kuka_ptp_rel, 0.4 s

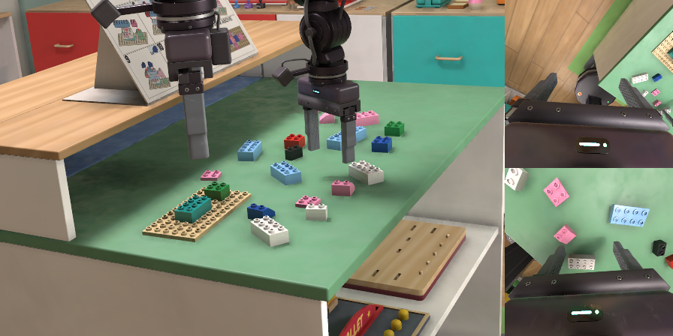R joints 88 48 -111 112 -70 -9 107, 396 -197 63, 1 0 -100, 70 -71 1, 84. L joints 126 46 -128 97 -76 23 151, 492 282 247, 0 0 -100, 26 -97 0, 110. Torso joints 717. Base. Camera 241 1167 519, 20 -92 -33, -98 -18 -8

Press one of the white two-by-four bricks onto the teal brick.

R: PTP_REL {A1 -2.56, A2 7.46, A3 -2.13, A4 7.89, A5 1.87, A6 -5.58, A7 7.01}
L: PTP_REL {A1 -0.06, A2 -0.11, A3 -0.02, A4 -0.20, A5 0.01, A6 0.07, A7 -0.09}
